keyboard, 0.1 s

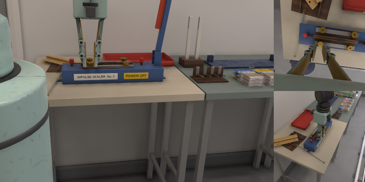R -165 311 1119, -1 100 1, 98 1 20, 27. Base. Camera 408, 2 36 93, 100 -4 0

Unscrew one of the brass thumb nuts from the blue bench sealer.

> a3 w18 x1
